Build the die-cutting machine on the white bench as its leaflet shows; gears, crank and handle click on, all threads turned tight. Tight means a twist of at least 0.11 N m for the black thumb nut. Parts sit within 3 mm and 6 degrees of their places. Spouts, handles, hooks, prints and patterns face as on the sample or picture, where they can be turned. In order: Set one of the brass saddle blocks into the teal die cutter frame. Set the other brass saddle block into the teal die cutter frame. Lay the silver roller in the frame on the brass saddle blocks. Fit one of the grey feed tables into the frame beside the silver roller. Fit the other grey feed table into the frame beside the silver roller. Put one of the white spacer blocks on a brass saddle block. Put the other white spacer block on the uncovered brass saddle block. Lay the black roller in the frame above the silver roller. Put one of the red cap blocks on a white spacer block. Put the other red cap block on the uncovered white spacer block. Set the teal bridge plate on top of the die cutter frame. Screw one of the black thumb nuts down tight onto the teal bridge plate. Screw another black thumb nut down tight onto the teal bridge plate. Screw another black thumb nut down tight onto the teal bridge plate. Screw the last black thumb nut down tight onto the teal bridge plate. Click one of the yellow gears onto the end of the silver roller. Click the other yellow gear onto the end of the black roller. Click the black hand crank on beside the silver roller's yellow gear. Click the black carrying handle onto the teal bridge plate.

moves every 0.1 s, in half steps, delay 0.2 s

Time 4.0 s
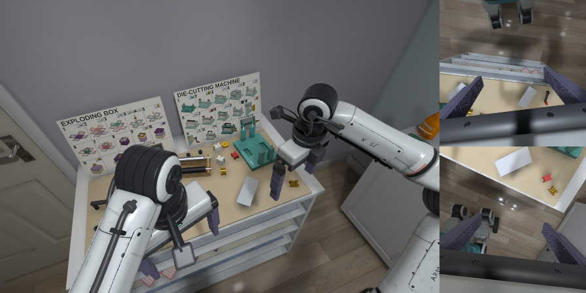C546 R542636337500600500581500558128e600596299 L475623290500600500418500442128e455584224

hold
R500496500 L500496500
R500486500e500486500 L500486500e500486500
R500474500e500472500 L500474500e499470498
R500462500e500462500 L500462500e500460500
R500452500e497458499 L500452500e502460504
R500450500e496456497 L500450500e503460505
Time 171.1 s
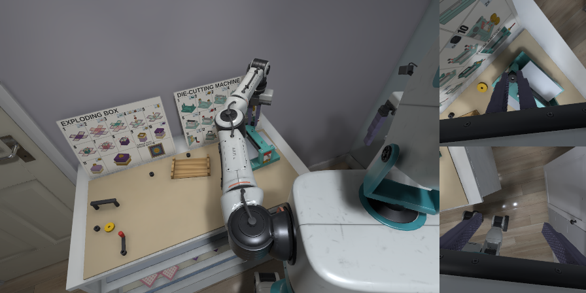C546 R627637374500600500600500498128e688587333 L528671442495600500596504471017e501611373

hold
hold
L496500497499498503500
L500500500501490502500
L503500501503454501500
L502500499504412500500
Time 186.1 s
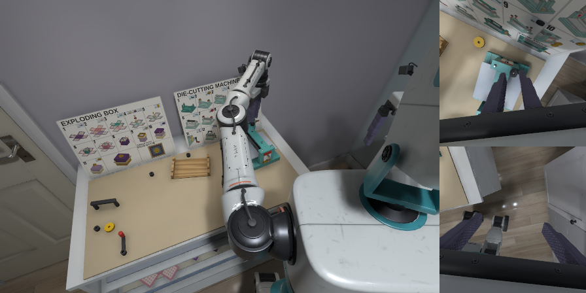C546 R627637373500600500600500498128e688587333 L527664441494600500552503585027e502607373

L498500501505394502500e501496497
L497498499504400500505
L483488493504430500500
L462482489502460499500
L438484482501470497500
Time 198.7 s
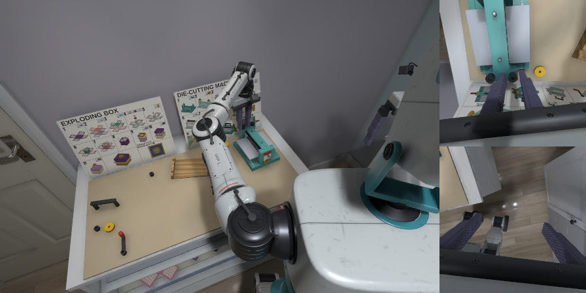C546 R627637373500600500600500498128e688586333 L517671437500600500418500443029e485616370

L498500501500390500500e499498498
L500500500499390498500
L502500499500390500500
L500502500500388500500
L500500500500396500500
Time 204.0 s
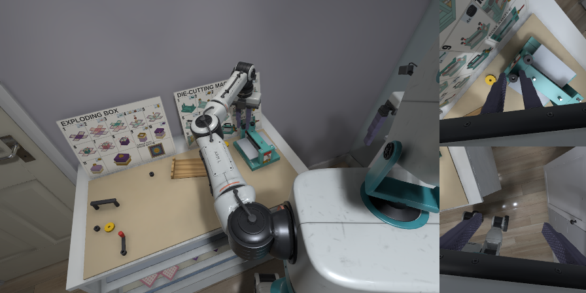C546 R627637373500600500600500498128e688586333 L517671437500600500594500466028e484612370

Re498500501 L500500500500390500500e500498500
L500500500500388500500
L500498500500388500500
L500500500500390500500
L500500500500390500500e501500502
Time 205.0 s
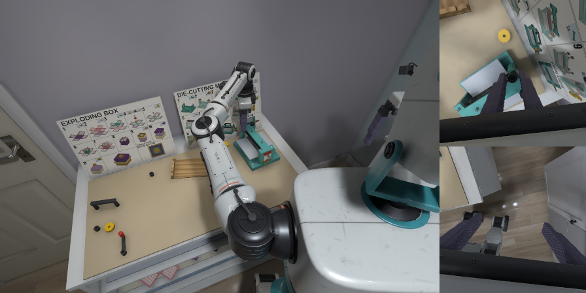C546 R627637373500600500600500498128e688586333 L517671437500600500491500600028e484614370

L500498500500390500500
L500500500499390498500e500500500
L500500500500390500500
L500500500500390500500
L502502499500390500500
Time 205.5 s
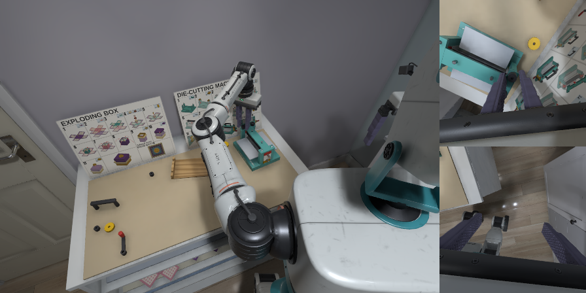C546 R627637373500600500600500498128e688586332 L517671437500600500409500542028e485614370

L500500500500390500500e500500500
L500500500500390500500
L500498500502388499500
L500500500501390497500
L497500499499390498500e497500499
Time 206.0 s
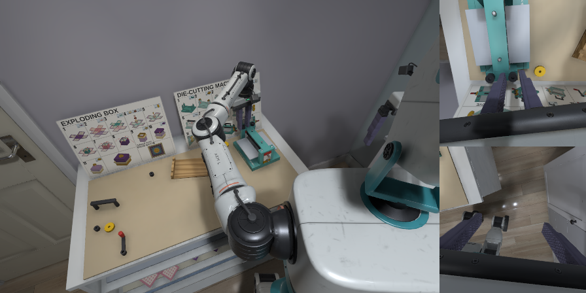C546 R627637373500600500600500498128e688586332 L517671437500600500418500443028e485615370

L500502500500390500500
L500500500500390500500
L500500500500390500500
L500500500500390500500
L500500500500396500500e499500498
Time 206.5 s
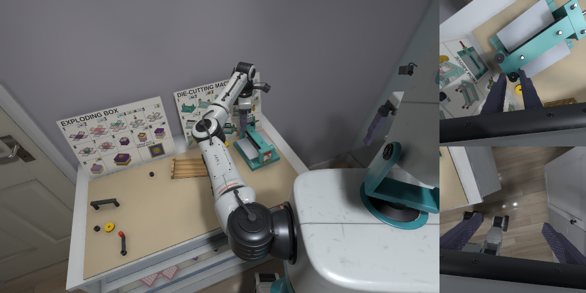C546 R627637373500600500600500498128e688586333 L517671437500600500508500400028e485616370

L500500500500436500500
L500500500500478500500
hold
L500500500500500500472
hold
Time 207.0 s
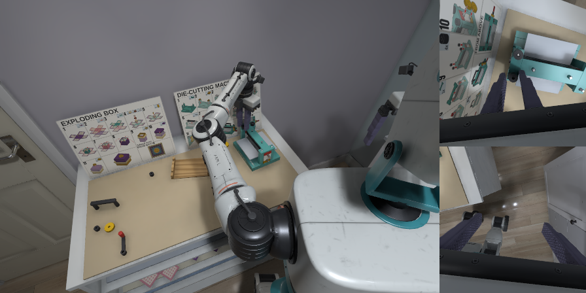C546 R627637373500600500600500498128e688586332 L517671437500600500571500429028e485617370

hold
hold
hold
hold
L499500503500508500500
L499500503500546500500
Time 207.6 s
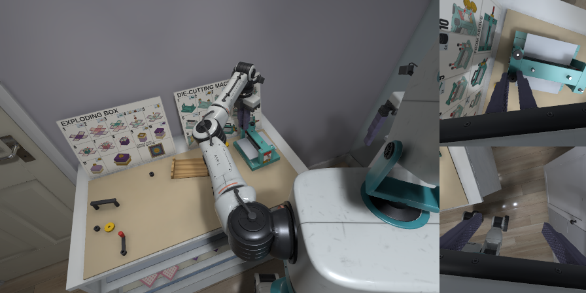C546 R627637373500600500600500498128e688586332 L517671437500600500570500429017e485617370

L499500503502588499500
L498500501500606500500
L498500501500610500500
L498500501500612500500e497492499
L498500501500610500500
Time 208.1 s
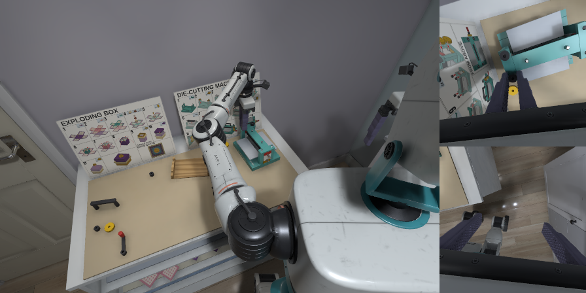C546 R627637373500600500600500498128e688586332 L517671437500600500514500401017e485617370

L498500501500610500500
L498500501500610500500
Re500500500 L498500501502610499500e496492500
L498500501502610499500
L498500501500610500500
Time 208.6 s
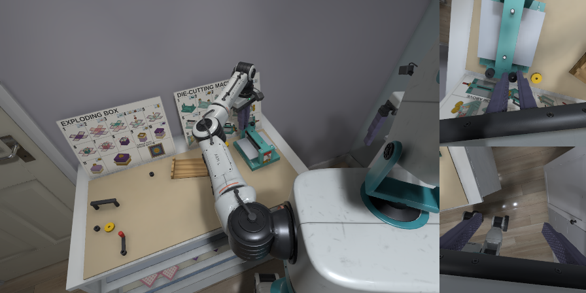C546 R627637373500600500600500498128e688586332 L517671437500600499421500439017e485616370

L498500501500610500500
L498500501500610500500
L498500501500610500500e498492501
L498500501500612500500
L498500501500610500500
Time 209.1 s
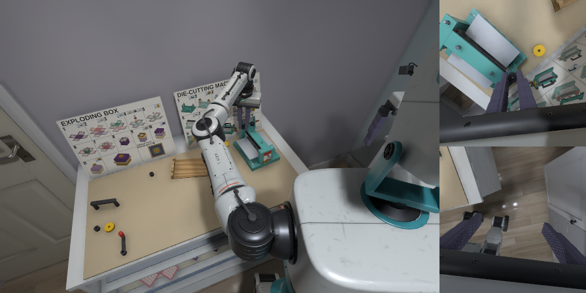C546 R627637373500600500600500498128e688586332 L517671437500600500407500537017e485615370

L498500501500610500500
L498500501500610500500
L498500501500610500500e498494501
L498500501500610500500
L498500501500610500500
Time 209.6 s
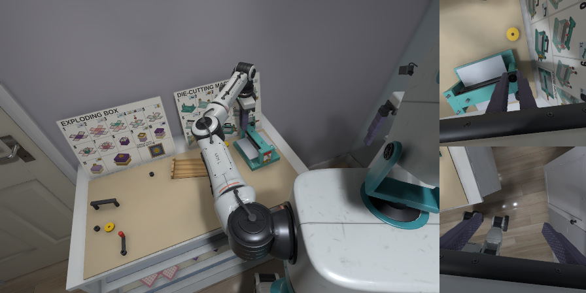C546 R627637373500600500600500498128e688586332 L517671437500600500485500599017e484614370

L498500501500610500500
L498500501501610502500
Re500502500 L498500501501610502500e500492500
L498500501500610500500
L498500501500610500500
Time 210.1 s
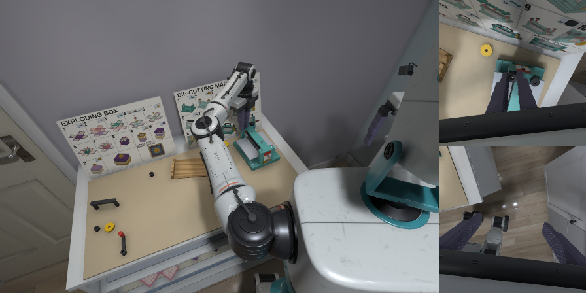C546 R627637373500600500600500498128e688586333 L517671437500600500578500562017e484614370

L498500501501610502500
L498498501500604500511
L498498501500564500500
L499498503501522502500
hold
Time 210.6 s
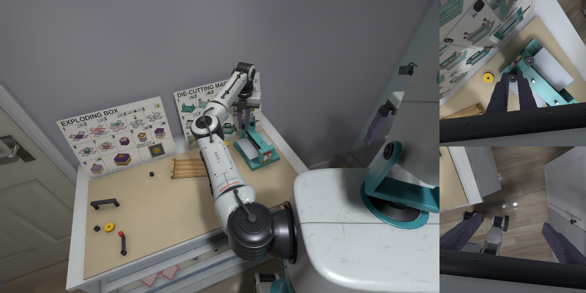C546 R627637373500600500600500498128e688586333 L517671437500600500595500470017e484613370

L502502499500500500500
hold
hold
hold
L500500500500454500500e499494498
L500500500500408500500
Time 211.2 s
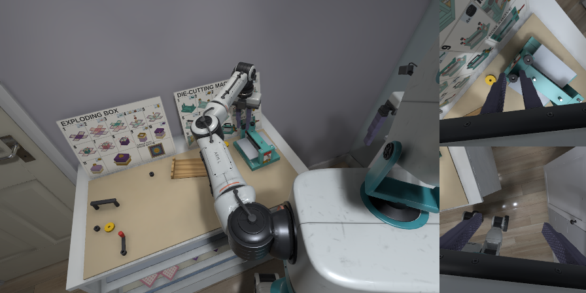C546 R627637373500600500600500498128e688586333 L517671437500600500594500466028e484613370

L500498500500392500500
L500500500500390500500
Re499500498 L500500500500390500500e497498499
L500500500500390500500
L500498500500388500500
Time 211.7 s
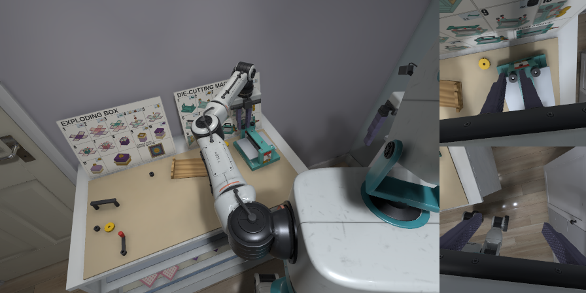C546 R627637373500600500600500498128e688586333 L517671437500600500592500540028e484613370

L502500499500390500500
L500502500500390500500
L500500500500390500500e498500501
L500500500500390500500
L500500500500390500500
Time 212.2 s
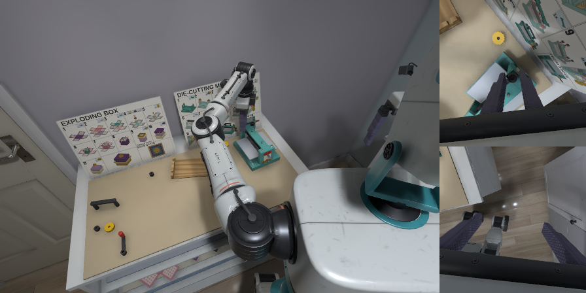C546 R627637373500600500600500498128e688586332 L517671437500600500512500599028e485614370

L500500500500390500500
L500500500500390500500e497498499
L500500500500390500500
L500500500500390500500
L502502499500390500500
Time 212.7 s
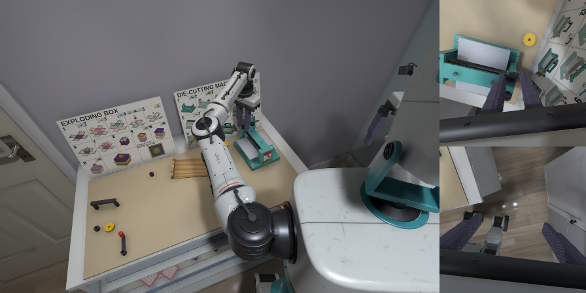C546 R627637373500600500600500498128e688586332 L517671437500600500420500560028e484614370

L500500500500390500500
L500500500500390500500e499500498
L500500500499388498500
L500498500502390499500
L500500500500390500500
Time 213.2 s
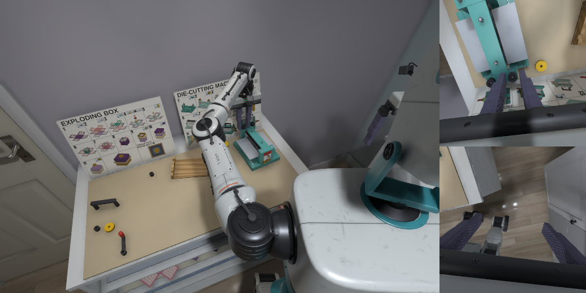C546 R627637373500600500600500498128e688586332 L517671437500600500408500462028e485615370

L500500500500390500500e500500500
L500502500500390500500
L500500500500390500500
L500500500502390499500
L500500500502390499500e495502498
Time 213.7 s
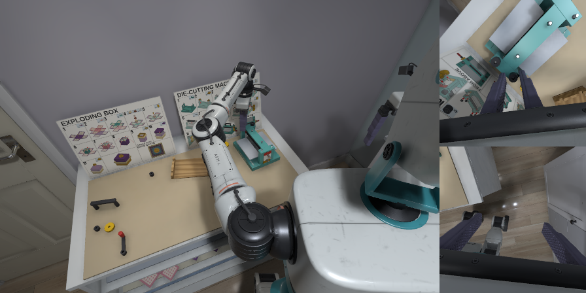C546 R627637373500600500600500498128e688586332 L517671437500600500487500401028e485616370

L498500501500396500500
L500498500500436500500
L502500499500478500500
hold
L500500500500500500472
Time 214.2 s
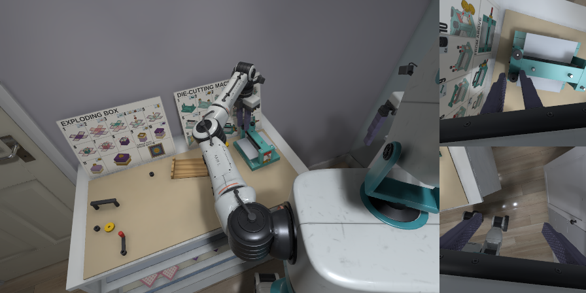C546 R627637373500600500600500498128e688586332 L517671437500600500569500428028e485617370

hold
hold
hold
hold
hold
L498500501500508500500
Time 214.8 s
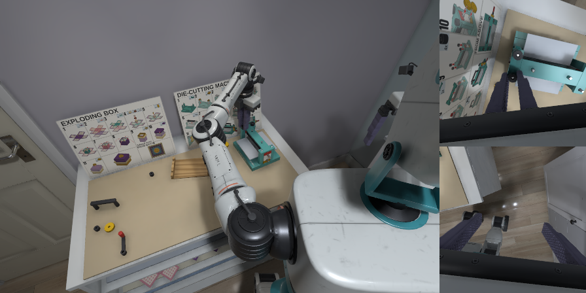C546 R627637373500600500600500498128e688586332 L517671437500600500570500429017e485617370

L498500501500546500500
L498500501500588500500
L498500501500606500500
L498500501500610500500e498490501
L498500501500610500500
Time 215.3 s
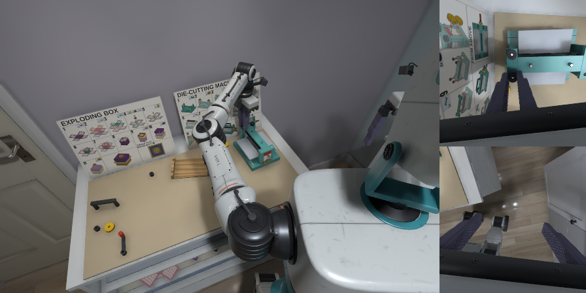C546 R627637373500600500600500498128e688586332 L517671437500600500542500409017e485617370

L498500501500610500500
L498500501500610500500
L498500501500610500500
L498500501499610503500e503492501
L498500501499610503500
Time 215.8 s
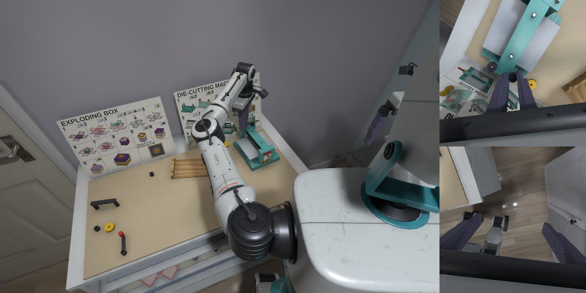C546 R627637373500600500600500498128e688585332 L517671437501600500444501417017e484616370

L498500501501610502500
L498500501501610502500
Re500498500 L498500501501610502500e503492501
L499500503501612502500
L499500503501612502500
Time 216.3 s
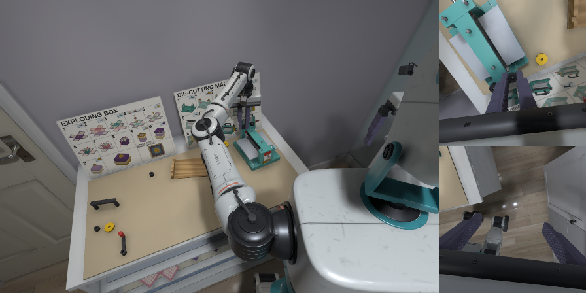C546 R627637373500600500600500498128e688586332 L517671437501600500400501507017e484615370

L499500503501610502500
L498500501501610502500e498494501
L498500501501610502500
L498500501503610501500
L499500503503610501500
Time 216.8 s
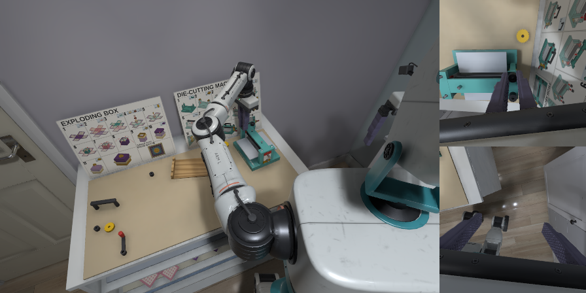C546 R627637373500600500600500498128e688585332 L517671437500600499456501590017e485614370

Re498500501 L499500503503610501500e497494499
L498500501503610501500
L498500501502610499500
L498500501500610500500
L498500501500610500500
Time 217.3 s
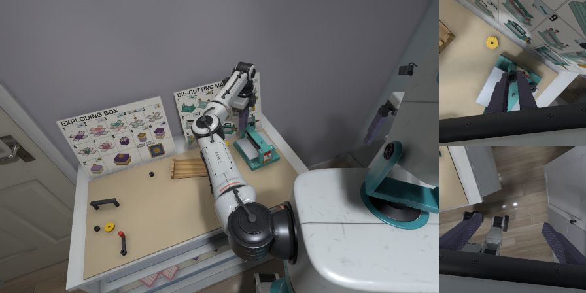C546 R627637373500600500600500498128e688586332 L517671437500600500555500583017e484613370

Re500500500 L498500501502610499500e495494498
L498500501502610499500
L498500501500604500511
L498500501500564500500
L498500501502522499500
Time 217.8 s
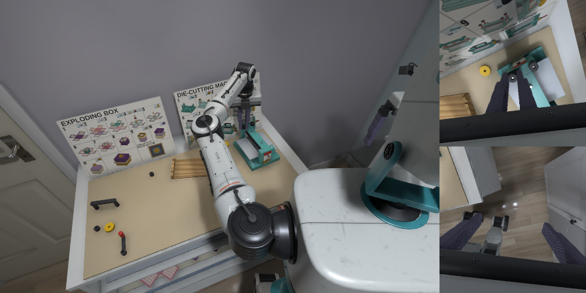C546 R627637373500600500600500498128e688586332 L517671437500600500600500494017e484613370

hold
L502500499500500500500
hold
hold
hold
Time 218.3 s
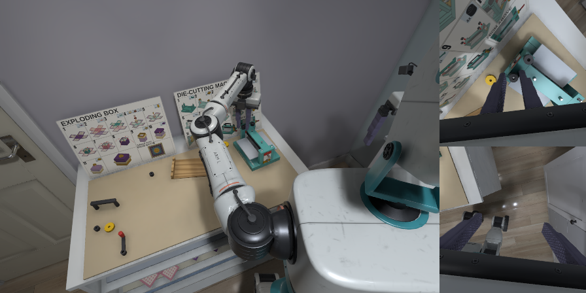C546 R627637373500600500600500498128e688586332 L517671437500600500594500466028e484613370

L500500500500456500500
L500500500500412500500e499498498
Re499504503 L500500500500398500500
L500500500500398500500
L500500500500396500500e503500501
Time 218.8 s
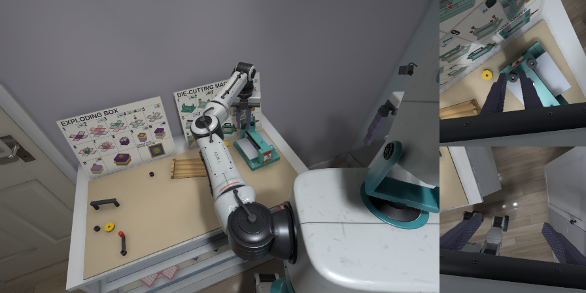C546 R627637373500600500600500498128e688585332 L517671437500600500600500498028e484613370

L500500500500396500500
L500500500500396500500
L500502500500396500500
L500500500500396500500e502500499
L500500500500396500500
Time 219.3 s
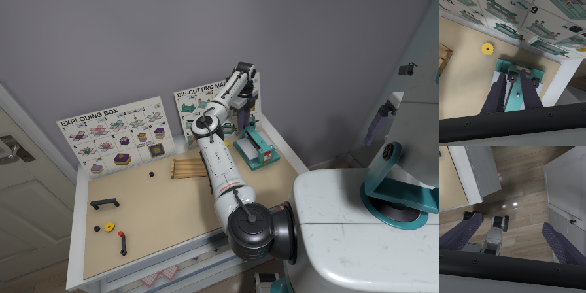C546 R627637373500600500600500498128e688586333 L517671437500600500558500582028e484613370

L500500500500396500500
L500500500500396500500
L500500500500398500500e497498499
L502500499500398500500
L500500500500396500500
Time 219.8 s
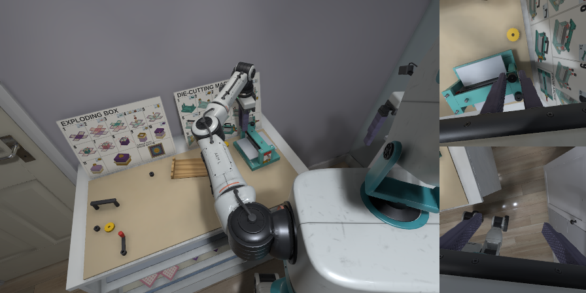C546 R627637373500600500600500498128e688586333 L517671437500600500464500593028e485614370

L500500500500396500500
L500500500500396500500
L500500500500404500500e500500500
L500500500500440500500
L500500500500478500500
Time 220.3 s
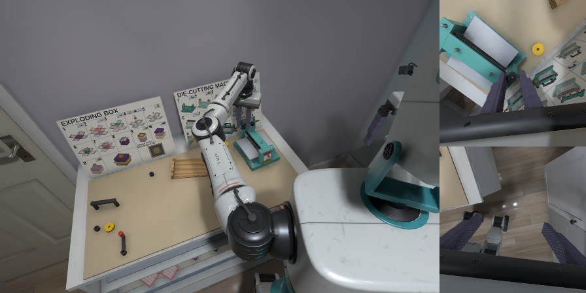C546 R627637373500600500600500498128e688586333 L517671437500600500403500522028e485615370

hold
L500500500500500500472
L500500500
hold
hold
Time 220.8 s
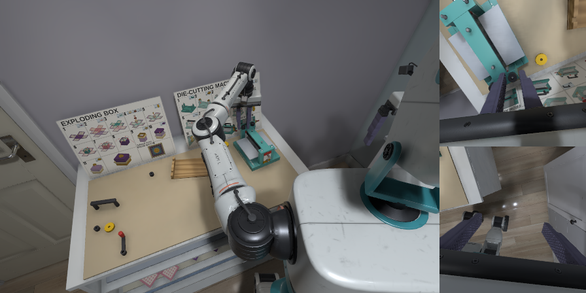C546 R627637373500600500600500498128e688586333 L517671437500600500400500495028e485615370

hold
hold
L500500500500508500500
L500500500500542500500
L500500500500580500500
L498500501500596500500
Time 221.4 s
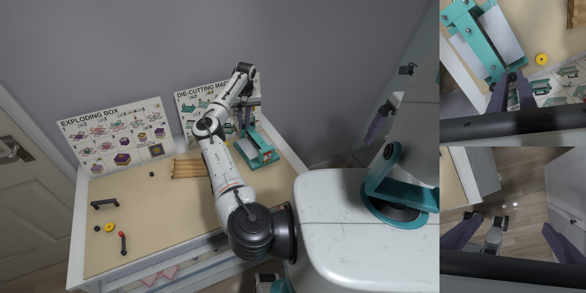C546 R627637373500600500600500498128e688586333 L517671437500600500400500498018e485615370

L498500501500598500500e497494499
L498500501500600500500
L498500501500600500500
L498500501500600500500
L498500501500600500500e498494501
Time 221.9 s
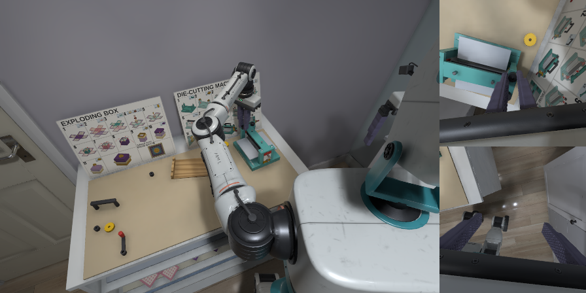C546 R627637373500600500600500498128e688586333 L517671437500600500433500574018e485614370

L498500501500598500500
L498500501500598500500
L496500502500602500500
L498500501501602502500
L501500502501602502500e498494501
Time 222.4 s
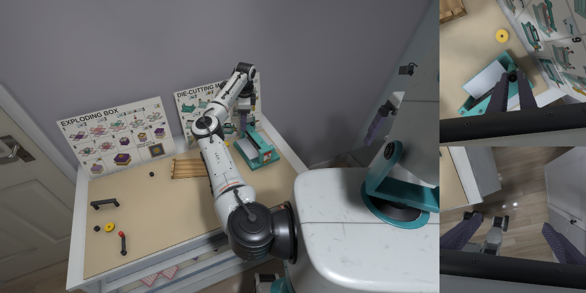C546 R627637373500600500600500498128e688586333 L517671437500600500518500598018e484614370

L502500499500604500500
L500500500500604500500
L500500500500602500500
L500500500500602500500
Re499500498 L499500498500596500500e500492500
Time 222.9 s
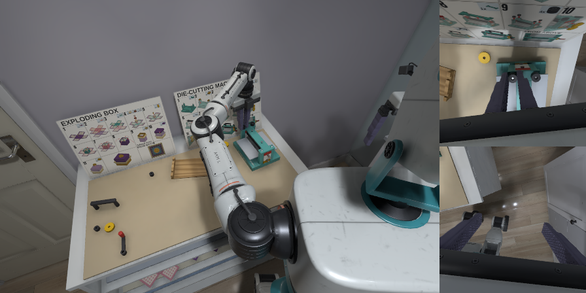C546 R627637373500600500600500498128e688586333 L517671437500600500591500542018e484613370

L499500498500562500500
hold
hold
hold
L497500499498500501511
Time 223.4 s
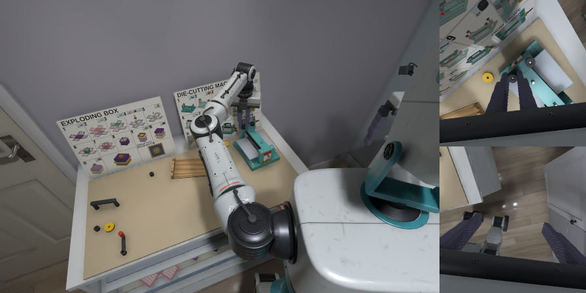C546 R627637373500600500600500498128e688586332 L517671437500600501598500480017e483612370

hold
hold
L500500500500500500500
L503500501500478500500
L503500501500438500500
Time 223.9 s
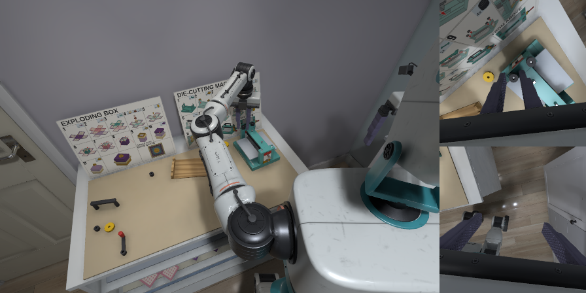C546 R627637373500600500600500498128e688586332 L516671437500600500598500480028e484612370

L500500500500410500500
L500500500500402500500
L500500500500400500500
L500500500500400500500e498498501
Re499504503 L500500500500400500500
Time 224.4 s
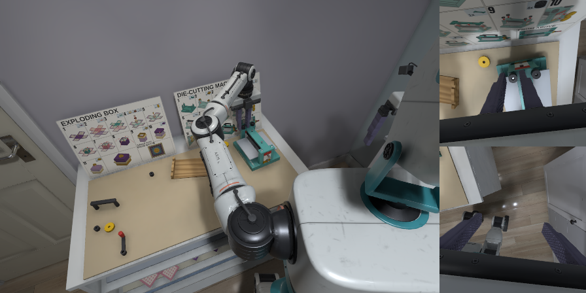C546 R627637373500600500600500498128e688586332 L517671437500600500589500546028e484613370

L500498500500400500500
L500500500500424500500
L500500500500464500500
hold
L500500500
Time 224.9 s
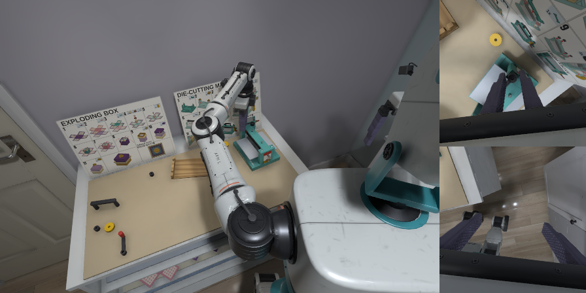C546 R627637373500600500600500498128e688586333 L517671437500600500528500596028e484614370

L500500500500500500472
hold
hold
hold
hold
hold
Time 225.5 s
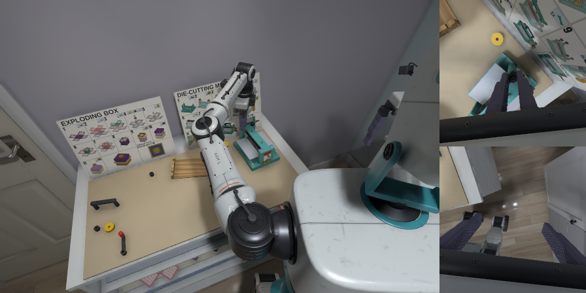C546 R627637373500600500600500498128e688586333 L517671437500600500526500596018e484614370

L500500500500526500500e498494501
L500500500500568500500
L500500500500600500500
L500500500500608500500
Re499500498 L502500499500610500500e497494499
L502500499500612500500
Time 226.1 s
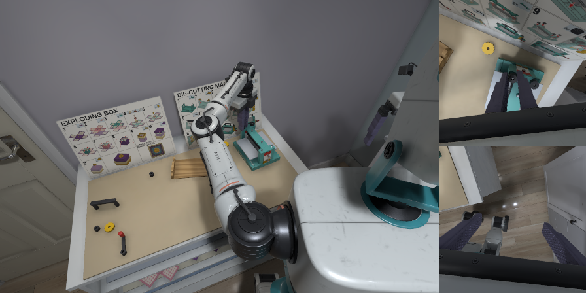C546 R627637373500600500600500498128e688586333 L517671437500600500571500570018e484613370

L500500500500586500500
L500500500500542500500
L499500498500514500500
hold
hold
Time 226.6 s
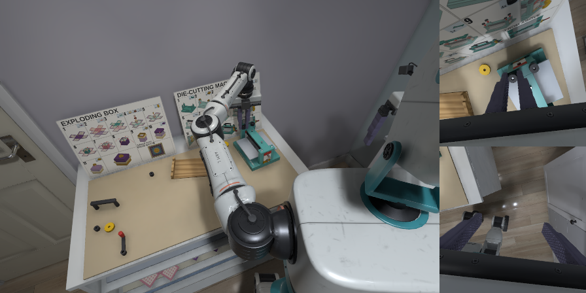C546 R627637373500600500600500498128e688586332 L517671437500600500600500509018e484613370

L500500500500502500510
hold
hold
hold
hold
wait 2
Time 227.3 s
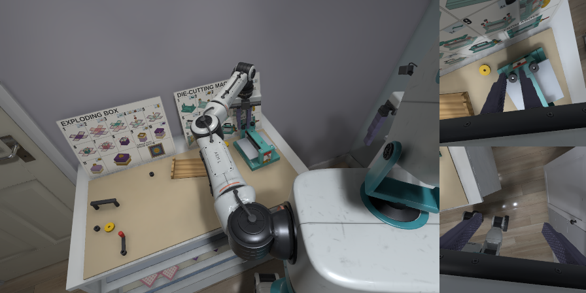C546 R627637373500600500600500498128e688586332 L517671437500600500600500508028e484613370

hold
L500484500
L500468500
L500464500
L500470500500496500500
L500482500500468500500
L500494500500438500500
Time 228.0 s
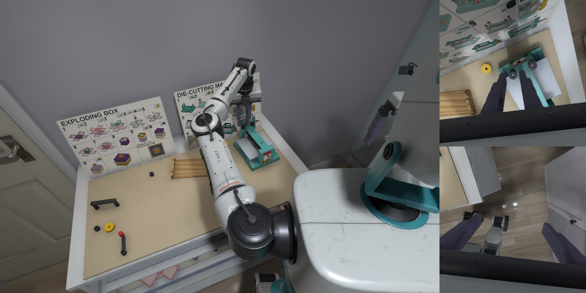C546 R627637373500600500600500498128e688586332 L517666437500600500600500508028e485610370

L500500500500426500500e500496500
L500502500500424500500
L500500500500422500500
L498498496500426500509
L485486492500448500500
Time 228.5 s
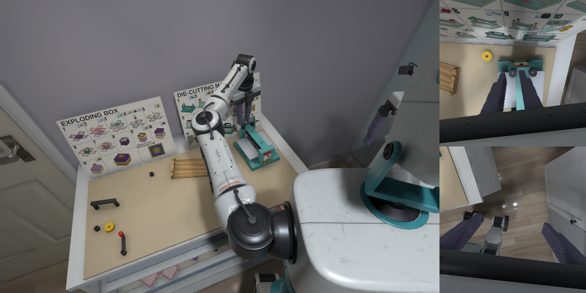C546 R627637373500600500600500498128e688586332 L517664437500600500582500557028e485609370

L466476487500468500500
L442480477500472500500
L423494467500468500500e428500468
L414506463499464498500e422504461
L414510463499464498500
